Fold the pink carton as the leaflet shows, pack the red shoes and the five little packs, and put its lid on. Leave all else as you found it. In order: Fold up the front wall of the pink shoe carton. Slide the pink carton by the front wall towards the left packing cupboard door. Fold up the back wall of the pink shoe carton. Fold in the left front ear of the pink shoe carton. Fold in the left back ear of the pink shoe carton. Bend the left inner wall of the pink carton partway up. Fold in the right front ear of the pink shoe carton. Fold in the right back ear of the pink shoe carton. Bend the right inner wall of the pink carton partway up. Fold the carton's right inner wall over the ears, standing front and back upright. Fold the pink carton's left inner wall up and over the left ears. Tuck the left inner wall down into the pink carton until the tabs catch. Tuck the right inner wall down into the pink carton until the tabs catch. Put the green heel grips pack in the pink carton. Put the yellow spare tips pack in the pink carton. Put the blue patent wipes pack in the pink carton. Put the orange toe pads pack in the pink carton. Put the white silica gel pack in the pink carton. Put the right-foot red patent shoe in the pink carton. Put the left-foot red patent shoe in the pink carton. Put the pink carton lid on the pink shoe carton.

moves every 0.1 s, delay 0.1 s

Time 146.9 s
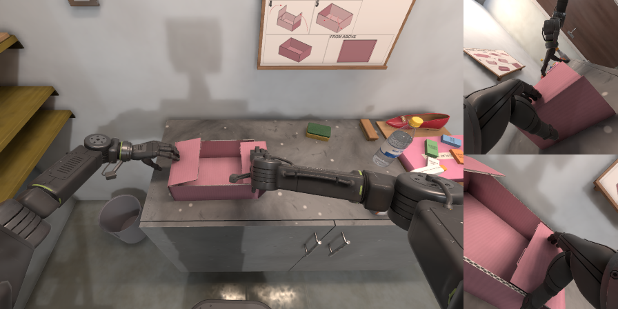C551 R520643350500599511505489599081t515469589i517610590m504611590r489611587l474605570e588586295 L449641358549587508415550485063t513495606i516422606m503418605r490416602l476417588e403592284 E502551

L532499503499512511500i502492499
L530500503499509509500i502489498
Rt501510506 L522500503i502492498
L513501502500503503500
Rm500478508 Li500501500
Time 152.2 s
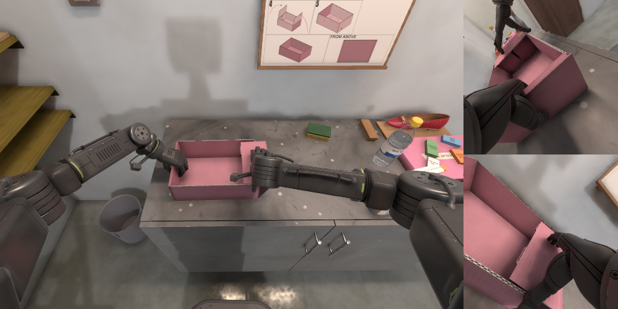C551 R520642349501600506503494600081t516474593i517610590m504610591r489611587l474605570e589585295 L453656357495600500400495497004t513468603i518452604m504451603r490450601l478451591e409585295 E502551

R516494502491479500500t497494496
R519497502494476500500t497493494m500492504 Lt506464476i499522488m500507496r501504499
R520499503496475500500t498494495m500494503
R520501504497474500500t499497497m499496502
R520502504498474500500m499498501
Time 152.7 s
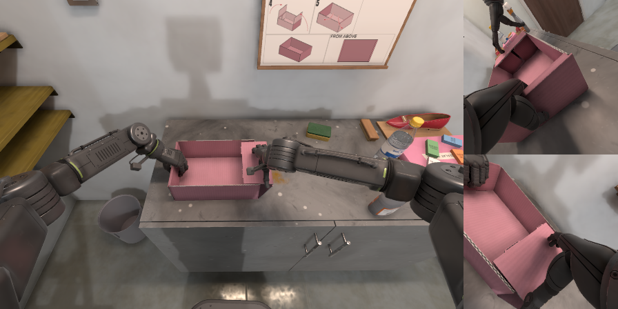C551 R525639350502600496477505597081t513470590i517610590m505604595r489611587l474605570e595578293 L453656357495600500400495497003t513468603i518453604m504451603r490451601l478451591e409585294 E502551

R519503505500474501500m498500500e516484495
R518504505501475502500m498502500
R517504506503475504500m498502499
R516505507504475504500m498503499
R515505507504475505500m498503498
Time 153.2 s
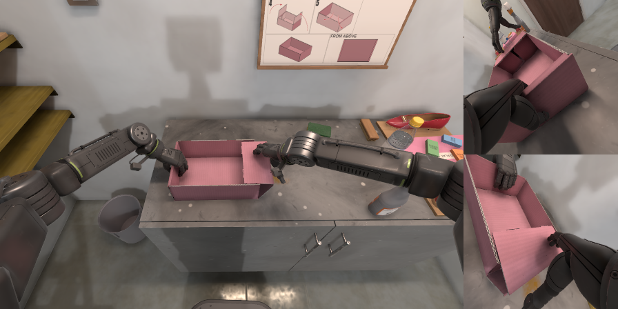C551 R532640351502600497445503584081t513469589i517610590m504606594r489611587l474605570e602573291 L453655357495600500400495497003t513468603i518453604m504452603r490451601l478451591e409585294 E502551

R514505508504476505500m499503499
R513504508505476505500m500503499 Lt506464476m500506497r500504498
R513504508506477505500m500502499
R510506507507479508500m501502499
R507508506508482512500
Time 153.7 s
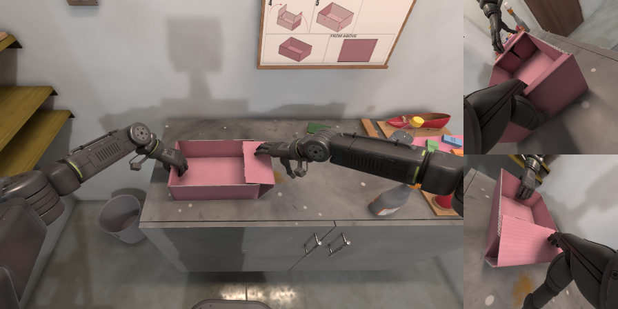C551 R537641354496600503421495561081t513469589i517610590m502610591r489611587l474605570e604570289 L453655357495600500400495497003t513468603i518453604m504452603r490451601l478451591e409585294 E502551

R503510505509486517500
R501512504510488520500
R500513503510490521500i501500500m501499500
R499514503511491522500
R499515502511491522500
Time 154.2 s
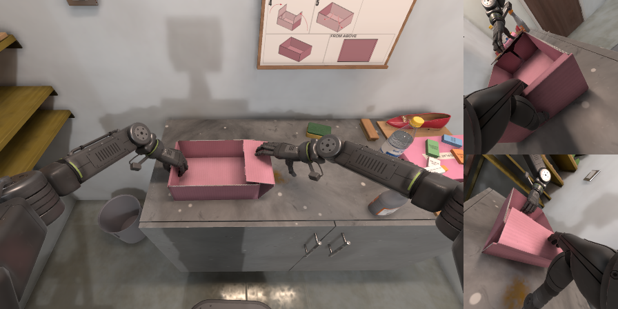C551 R537645357474596511414472543081t513469589i517610589m503612590r489611587l474605570e603583283 L453655357495600500400495497003t513468603i518453604m504452603r490451601l478451591e409585294 E502551

R499515502511492522500m502499500
R499514501509493520500i502499501m502499501
R498512500508494517500
R498508499505496511500
R498504499503497506500
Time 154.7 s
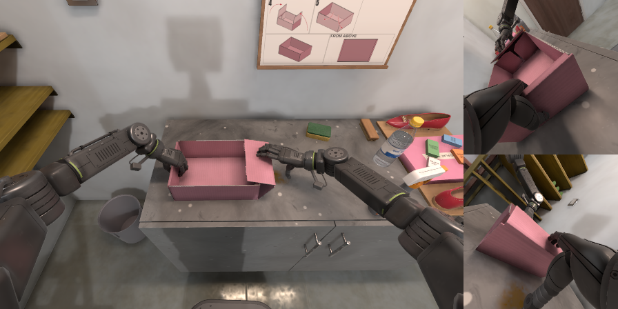C551 R536649358448583519422444529081t513469589i518611589m503611590r489611587l474605570e593597280 L453655357495600500400495497003t513468603i518453604m504452603r490451601l478451591e409585294 E502551

Ri501498501
R499501499 Lt506465477r500505498l501501500
Rm501498501
hold
Ri501498502
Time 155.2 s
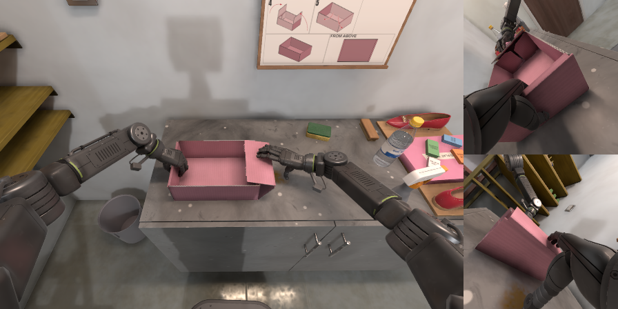C551 R536650358443579520425439526081t513469589i518610589m503611591r489611587l474605570e590599280 L453655357495600500400495497003t513468603i518453604m504451603r489451601l478451592e409585294 E502551

hold
L501502499500501498500t505469483i498519491m500504499r501505498
Rm501499501 L500500500500502492500t504476489i498515493m499502500r501504498
Ri501499501 L499498501500502487500t503481492i498512495m499501500
L498498501500501484500t502484494i500510496m499500500r500503499l500500499
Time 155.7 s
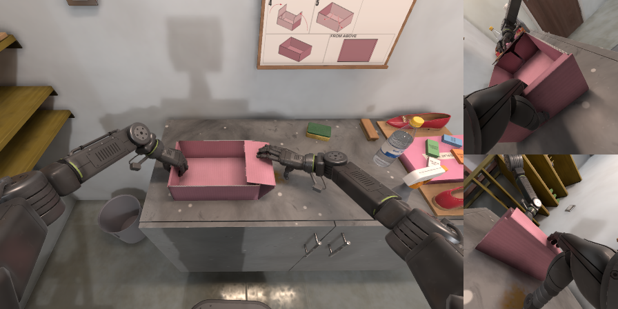C551 R536650358443579520425439526081t513469589i518610590m503610591r489611587l474605570e590599280 L453655357497600500400497498004t513468603i517453604m504451604r490451601l478451592e409585293 E502551

L498497501500500485500t503487496i502508497r500502499
Lt503488496m500499500
Lt502489496i500507497l500499500
Lm501500499
L500499499501500498500t501489497i500506498m501500500
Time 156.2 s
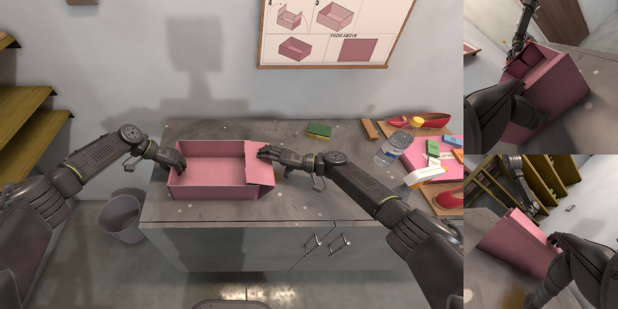C551 R536650358443580520425439526081t513469589i518610590m504610591r489611587l474605570e590599280 L453655357512599499401512499006t513470604i517452605m503450604r490451601l478450591e410588292 E502551

Lt501489496l500499500
hold
Lr500501499
Ri500499500m500500501 Lt501489497
Rm499500500 Lt501490497i499505498
hold
L500498497
Ri500499501 L500497496
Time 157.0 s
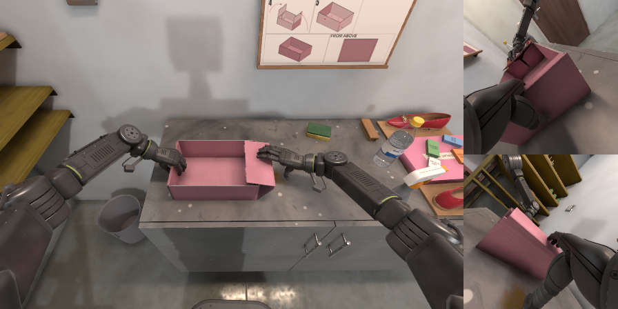C551 R536650358443580520425439526081t513469589i518610589m503611591r489611587l474605570e590599280 L453655357513599500401513500006t513470604i517452605m504450604r490451600l478448591e410588292 E502551

Rm501500500 Lr501501500l500499500
L500497497500500499500
hold
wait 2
L501501500
L501504501500499498500
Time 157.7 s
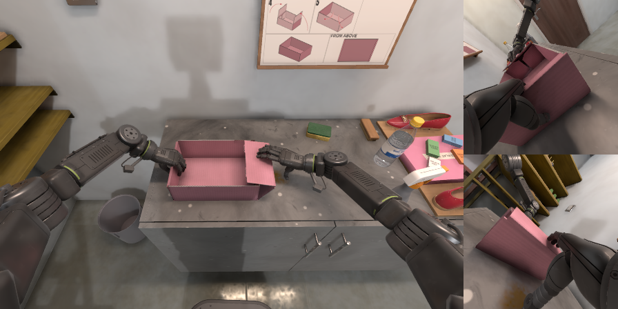C551 R536650358443580520425439526081t513469589i518610590m504611591r489611587l474605570e590599280 L453654356513599500401513500007t513470604i517452605m504450604r490451601l478447591e409588291 E502551

L501506502
Ri500500501 L501508501
L500511501
Ri500499501 L500512500
L500514500500500500500t500487495r499499501l499499500
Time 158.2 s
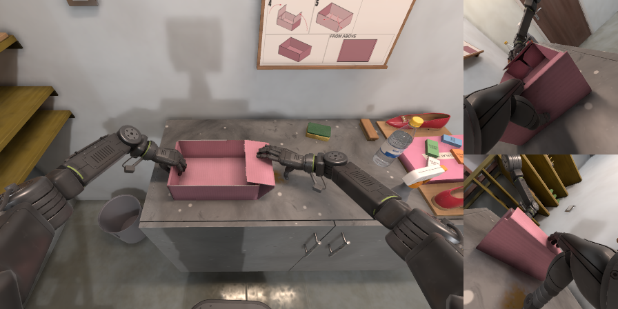C551 R536650359443579520425439526081t513469589i517611590m503611591r489611587l474605570e590599281 L452655358514599500401514499007t514470604i517453605m504450604r490451601l478447591e411589293 E502551

L500514500499500502500
L501515500499500504500
Ri502499500 L501514500499500505500t500488496
L501515500498500505500r500501500
Ri502499501 L501514499498500506500
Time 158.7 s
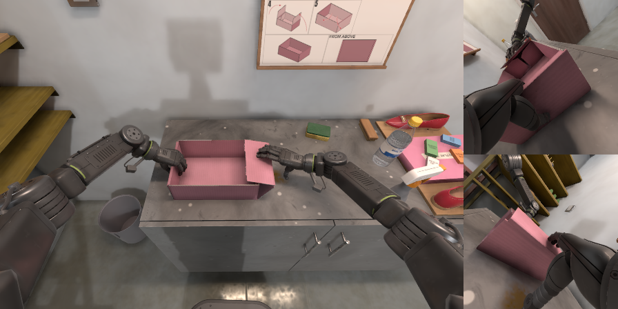C551 R536650359443579520425439526081t513469589i516610590m503611591r489611587l474605570e589599282 L452656359510599502401510499006t514470603i517453605m504450604r489450602l477446591e411588295 E502551

Ri502499501 L502515499498500506500
L502515499498500506500
Rm501499501 L502515499498501506500
L502515499498501506500
hold
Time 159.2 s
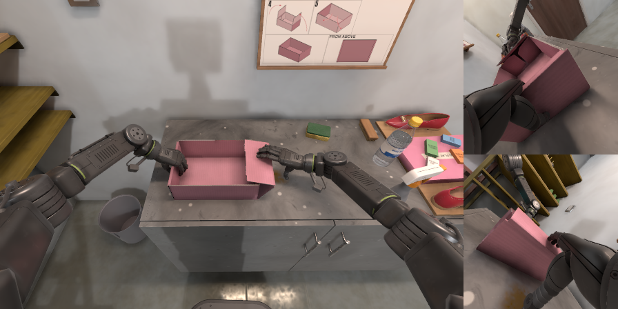C551 R536650359443579520425439526081t513469589i517610589m503611591r489611587l474605570e590599282 L452656359503600502400503498005t514468603i518452605m504450604r489450602l476446591e411588295 E502551

Ri502499501
hold
hold
R499498502500500500500t500503503i501496503m500496503r500497503l501497504
R498494503500501501500t500509507i500491507m500490507r500491507l502492508
R497492504t500511509i500488509m500487509r500488509l502489511
